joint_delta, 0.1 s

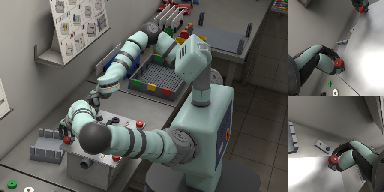R joints 125 36 -103 105 -127 107 -78, 480 -51 161, 0 0 -100, 71 -70 0, 26, tips 11 20 104, 21 58 105, 5 59 105. L joints 120 79 -112 126 -119 47 -138, 478 176 161, 1 0 -100, -89 46 -1, 25, tips 15 -20 104, 20 -56 106, 5 -57 105. Torso joints 228. Base. Camera -193 1438 1256, 26 -81 -53, -93 -36 11

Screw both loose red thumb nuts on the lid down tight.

R500522501531483459470504t501498500i500503500m500502500 L502487504509448554588504t499503500i500498500m500499500 B500500500
